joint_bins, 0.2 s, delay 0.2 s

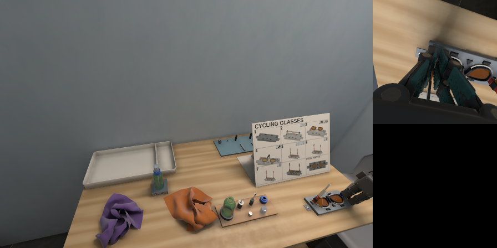R joints 146 30 -33 112 15 -20 106, 548 -637 52, 14 4 -99, -28 96 0, 7. Torso joints 613. Base. Camera 137 7 677, 81 7 -59, 9 -100 0

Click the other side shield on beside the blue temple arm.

128 128 128 128 128 128 128 45 128 128 128 128
